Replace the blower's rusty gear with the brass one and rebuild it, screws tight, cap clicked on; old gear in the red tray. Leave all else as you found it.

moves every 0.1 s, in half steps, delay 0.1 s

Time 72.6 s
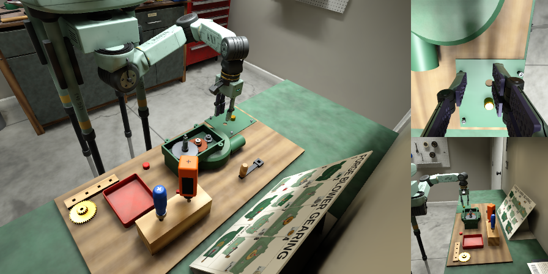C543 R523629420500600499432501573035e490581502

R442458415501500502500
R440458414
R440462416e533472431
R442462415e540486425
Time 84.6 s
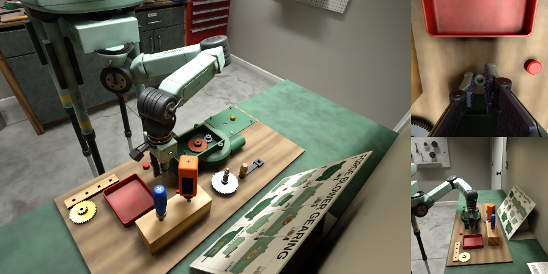C543 R477645359500600500432500573013e514583442

R500528500
R500514500
R500504500500500500519
hold
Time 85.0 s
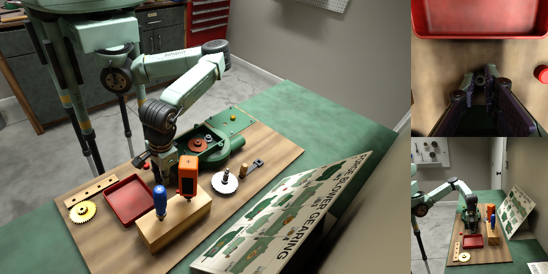C543 R477650359500600500432500573014e514585442

hold
hold
hold
hold
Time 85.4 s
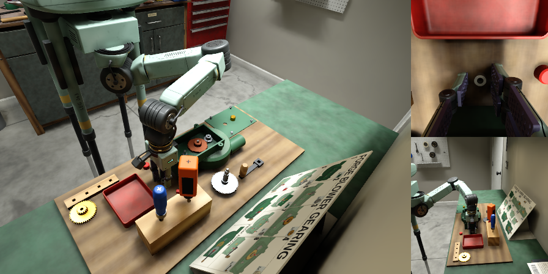C543 R477650359500600500432500573033e514585442

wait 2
R501476502500500500508
R499448503
R496424508
R493410513
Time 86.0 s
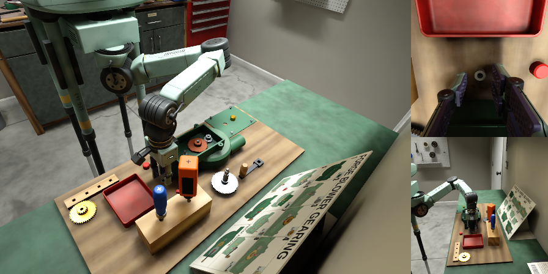C543 R477643360500600500432500573041e513581443

R493400519
R492402528
R495406537
R499410544
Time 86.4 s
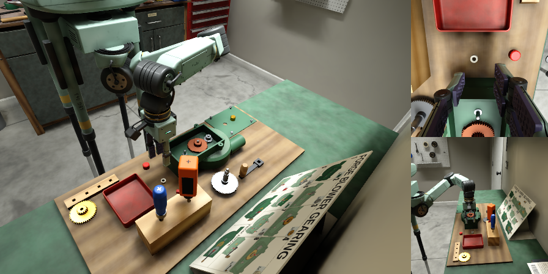C543 R476625364500600500432500573041e511574447

R509424550
R520442550
R534468550
R549492550
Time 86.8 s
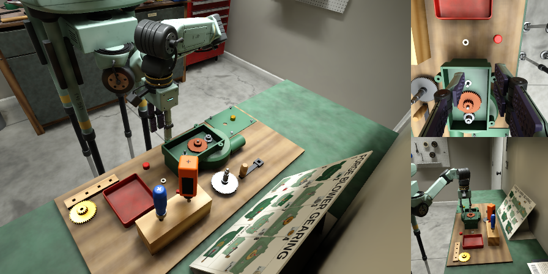C543 R478608375500600499432501573041e508570459

R564518545
R573536538
R576550529e503540545
R572554522e491514545
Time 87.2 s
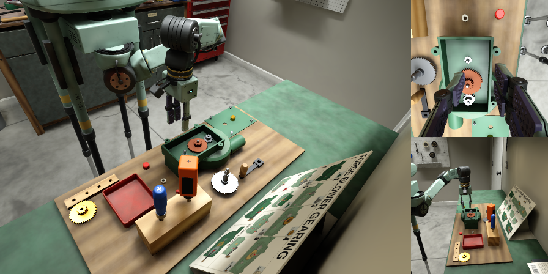C543 R492612383499600500432500573041e509579469

R557546514e489502533
R540532508
R520516502
hold
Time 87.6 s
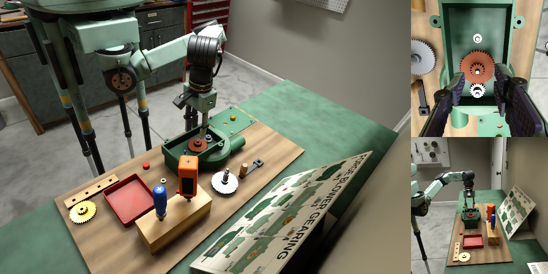C543 R502620386499600500432499573041e507580474

hold
hold
R500518500
R500536500
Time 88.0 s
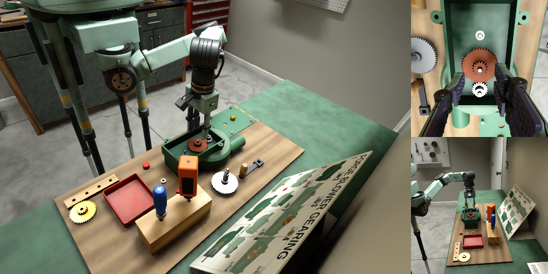C543 R503621386500600500432500573041e508581474

R500542500
R498538501
R498532501
R500526500
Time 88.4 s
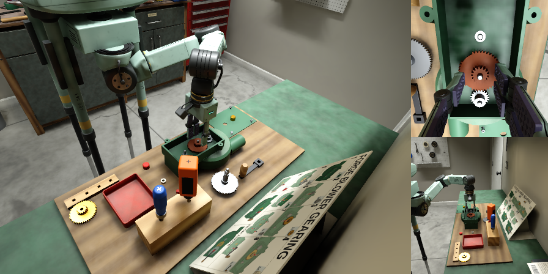C543 R503629386500600500432500573041e508584475

hold
R500504500
hold
R500500500500500500460
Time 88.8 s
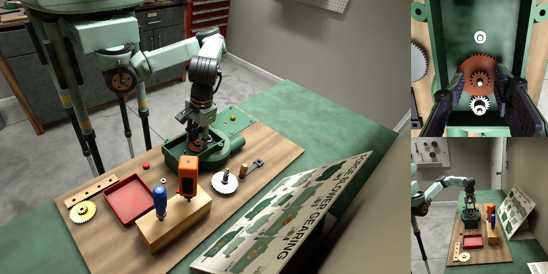C543 R503632386500600500432500573041e509586475

hold
hold
hold
hold
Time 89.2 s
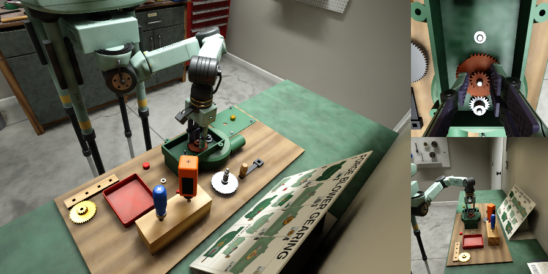C543 R503632386500600500432500573025e509586475

hold
hold
hold
hold
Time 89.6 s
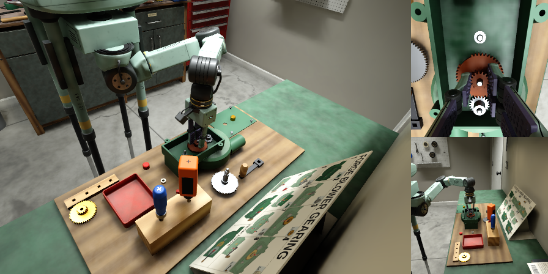C543 R503632386500600500432500573022e509586475

hold
hold
hold
R500490500
R500476500
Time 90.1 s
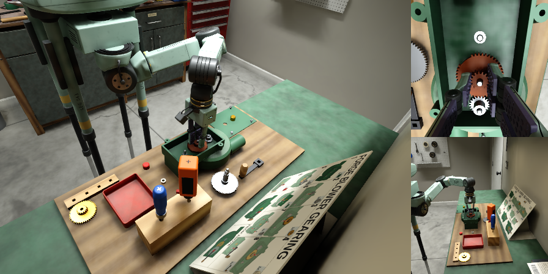C543 R503632386500600500432500573021e509585475

R500458500
R497448499
R488446489
R478454476
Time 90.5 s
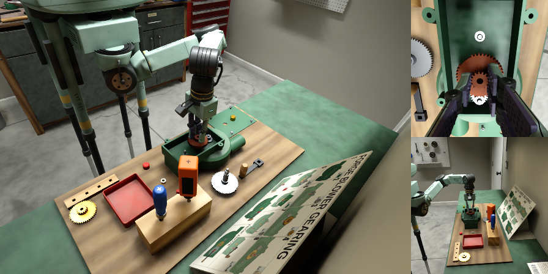C543 R503625386500600500432500573021e508582474

R457468457
R439482439
R425496427
R419508421
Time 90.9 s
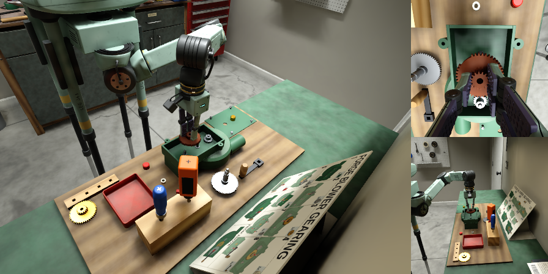C543 R494618378500600500432500573021e509576465

R421520422
R421528420e512512396
R421536422e510524392
R424542423
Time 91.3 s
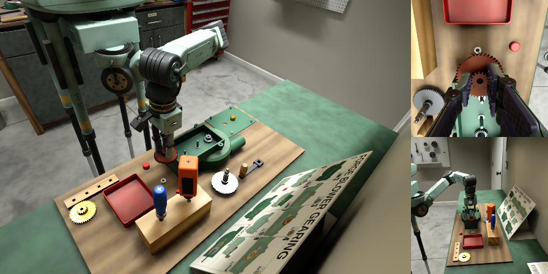C543 R476622359500600501432499573021e511574438

R427546428
R434546435
R448540447
R463530461
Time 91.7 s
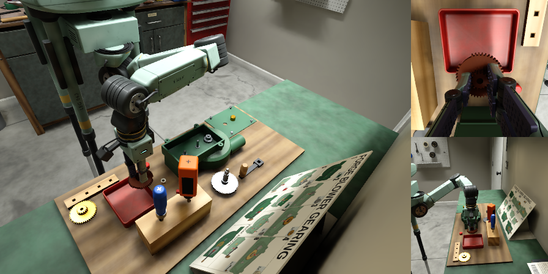C543 R463631346500600501432499573021e508575423

R481516481
hold
hold
hold
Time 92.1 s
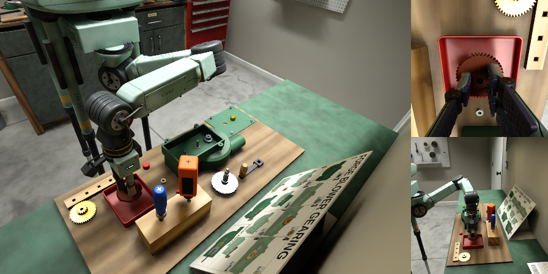C543 R457635341500600500432500573021e507576416

R500520500
R500538500
R502546499
R502536499
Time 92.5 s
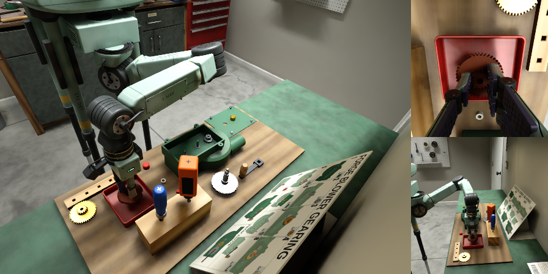C543 R458640341500600500432500573021e508579416

R501528502
R498520501
R500512500
R500504500500500500519
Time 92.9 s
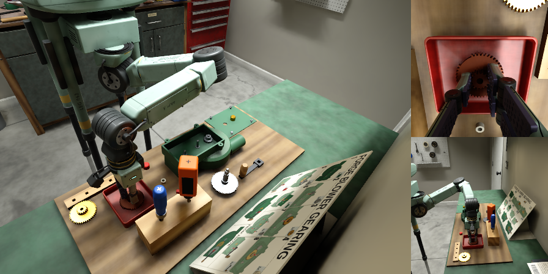C543 R458646341500600500432500573021e508581415

hold
hold
hold
hold
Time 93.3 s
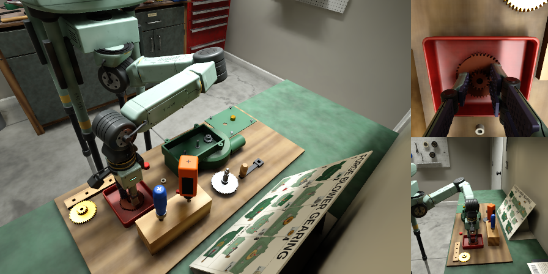C543 R458646341500600500432500573037e509581415

hold
hold
hold
R497490499500486500500
R492480496500470500500
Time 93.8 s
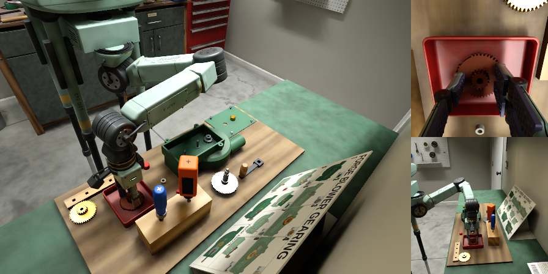C543 R457646341500600500429500571041e508581415

R487474493500464500500e495496491
R484478495500464500500e497510484
R479482492500464500500e494504481
R476482491500462500500e488488483
